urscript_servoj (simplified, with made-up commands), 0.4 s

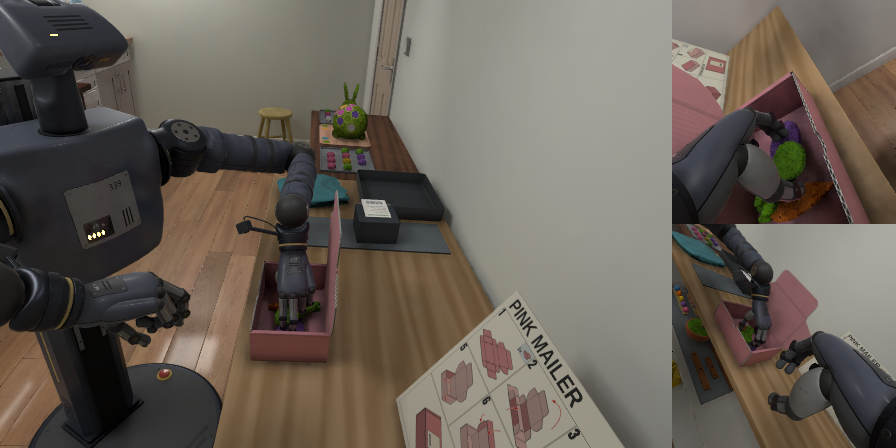R joints 116 74 -107 134 -64 35 161, 388 -121 984, 12 32 -94, 32 88 34, 34, tips 15 22 125, 24 71 126, 6 71 125, -10 40 66, -22 39 60. L joints 58 65 -70 130 66 -56 14, 421 159 814, 0 0 -100, -63 78 0, 65, tips 15 -6 125, 24 -87 125, 6 -87 125, -10 -40 66, -22 -39 60. Torso joints 582. Base. Camera 794 -402 1428, -38 78 -50, 87 48 8
right: servoj([2.0181, 1.2940, -1.8707, 2.3449, -1.1170, 0.6114, 2.8123])
right: rq_move(166)
right: set_thumb([0.015, 0.022, 0.125])
right: set_index([0.024, 0.071, 0.126])
right: set_middle([0.006, 0.071, 0.125])
right: set_ring([-0.010, 0.040, 0.066])
right: set_little([-0.022, 0.039, 0.060])
left: servoj([1.0205, 1.1307, -1.2201, 2.2703, 1.1505, -0.9726, 0.2515])
left: rq_move(81)
left: set_thumb([0.015, -0.006, 0.125])
left: set_index([0.024, -0.087, 0.125])
left: set_middle([0.006, -0.087, 0.125])
left: set_ring([-0.010, -0.040, 0.066])
left: set_little([-0.022, -0.039, 0.060])
set_torso([0.582])
set_base([0.000, 0.000, 0.0000])

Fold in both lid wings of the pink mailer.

right: servoj([2.0181, 1.2949, -1.8707, 2.3453, -1.1171, 0.6113, 2.8117])
right: set_thumb([0.015, 0.023, 0.125])
right: set_index([0.024, 0.072, 0.126])
right: set_middle([0.006, 0.072, 0.126])
left: servoj([1.0718, 1.1346, -1.1843, 2.2886, 1.2189, -1.0260, 0.2546])
left: set_little([-0.021, -0.039, 0.060])
